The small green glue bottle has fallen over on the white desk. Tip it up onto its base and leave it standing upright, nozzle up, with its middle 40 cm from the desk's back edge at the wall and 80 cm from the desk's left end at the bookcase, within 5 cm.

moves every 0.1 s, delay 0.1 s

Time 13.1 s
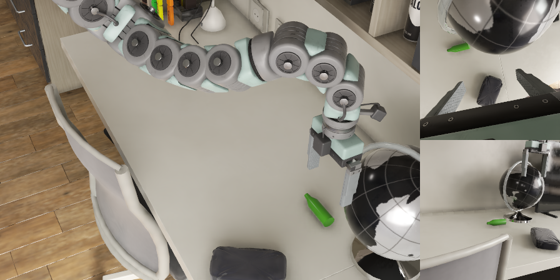C542 R564742485500600500544500410110e512675497

hold
B501503497
B505510490
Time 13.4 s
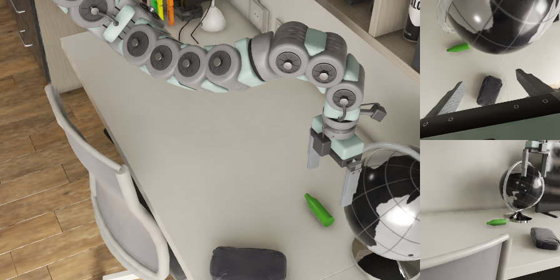C542 R564742485500600500544500410110e512675497

B509521480
B514531469
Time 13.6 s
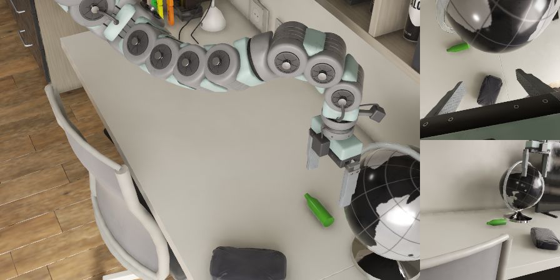C542 R564742484500600500543500410110e511675497

B518539460
B522546453
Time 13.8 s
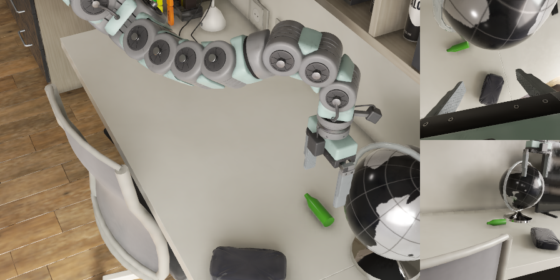C542 R562742484500600500539500408110e510675500

B525552448
B527556444
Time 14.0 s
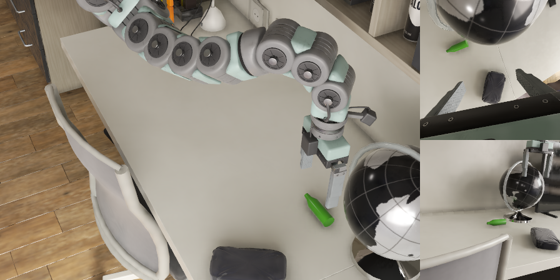C542 R558742484500600500530500405110e508675503

B528558441
B529558440
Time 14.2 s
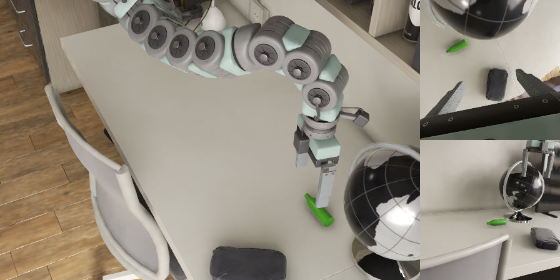C542 R554742485500600500522500402110e506675508

B528557442
B526554446
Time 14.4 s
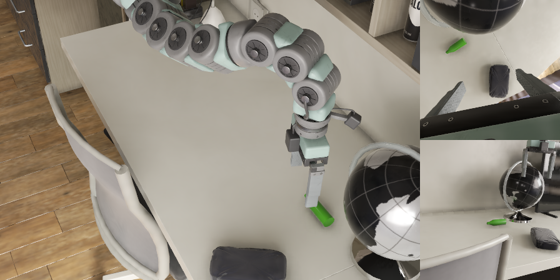C542 R550742486500600500513500401110e505675513

B523548451
B520542457
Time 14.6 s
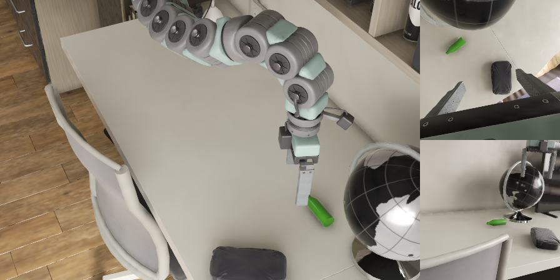C542 R547742487500600500505500400110e504675518

B516535464
B512526474
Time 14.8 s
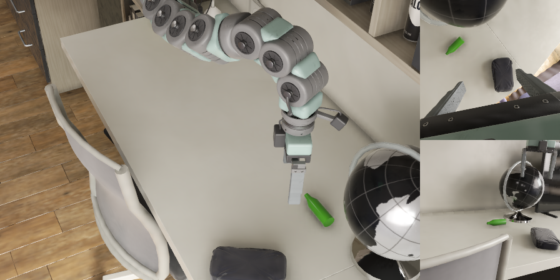C542 R544742488500600500498500400110e503675522

B507516484
B503506493
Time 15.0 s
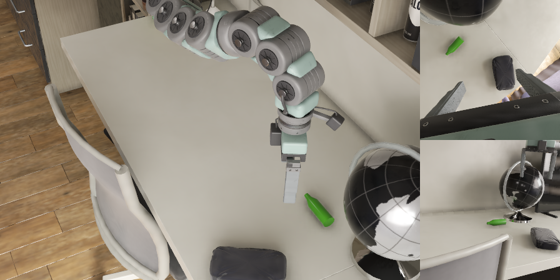C542 R543742488500600500495500400110e503675524

hold
hold
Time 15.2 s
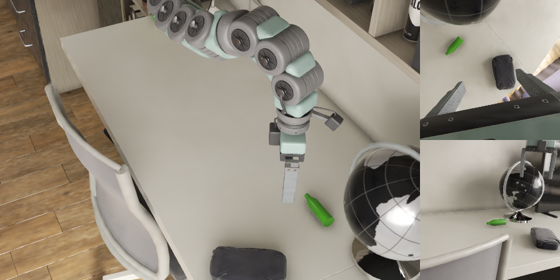C542 R542742488500600500494500400110e503675525

hold
hold
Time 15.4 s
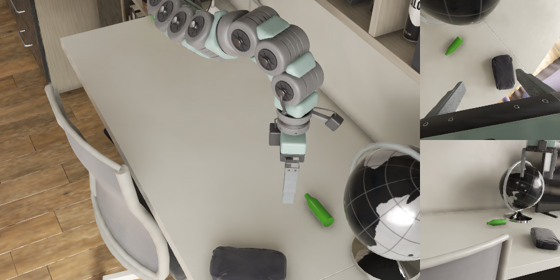C542 R542742488500600500494500400110e503675524

R503505504498503499460
R506512510496507498460e485515500
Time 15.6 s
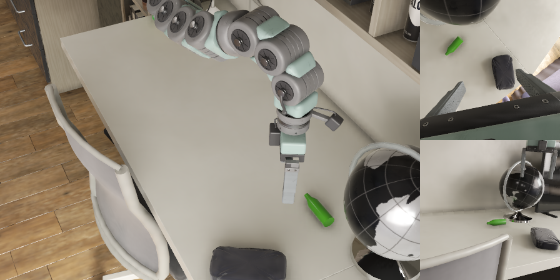C542 R543742488501600499493499400110e503675524

R508520518494511497460e479527498
R511525524492513496500e479534503
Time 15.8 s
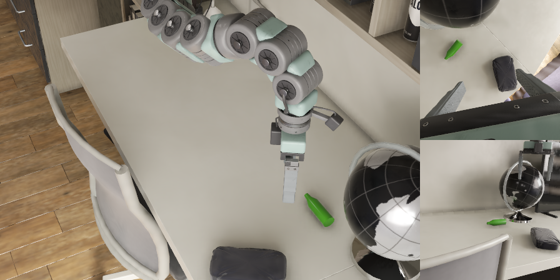C542 R544744490501600497489497401110e500678525

R514528531492515494500
R515529532492516492461
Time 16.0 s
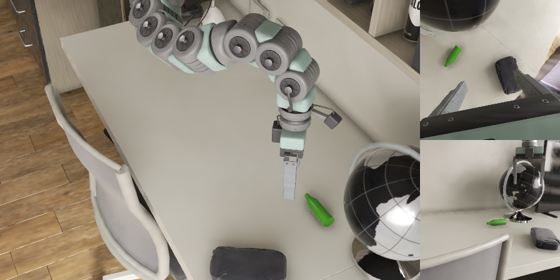C542 R547751497504599488476489403097e496685526

R515530532492516491500
R515530533493515491500
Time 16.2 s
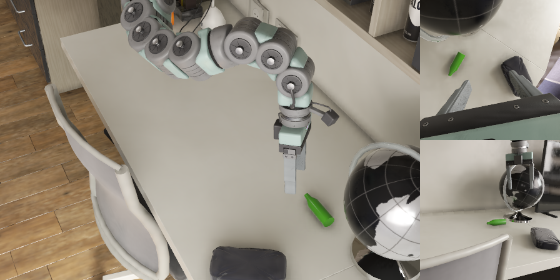C542 R549756502507598483467486407083e493691530

R516529533493515491500e497530528
R515528532493515491500
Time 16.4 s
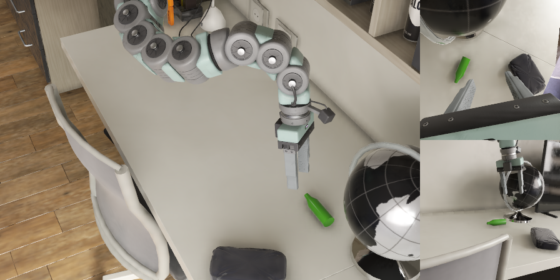C542 R554764511511596475453483413062e491697535

R515528531493515490500
R514528528493514489500
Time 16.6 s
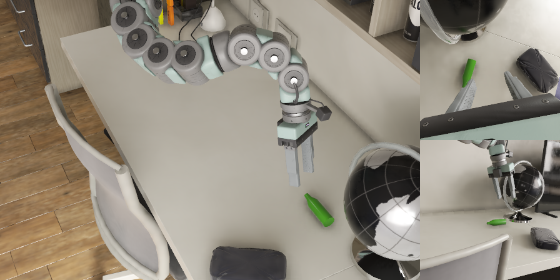C542 R557770517514594468442482420062e492703541

R514526526493514488500
R512525522494514488500
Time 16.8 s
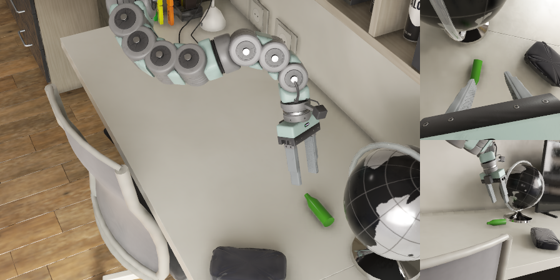C542 R560776523518591462433483428062e492709548

R512524519494513488500
R511522514494513488500
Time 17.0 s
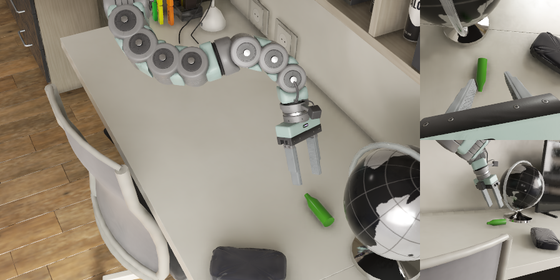C542 R563781528521587456424486436062e492715554

R508521510494513487500
R507519504495512487500
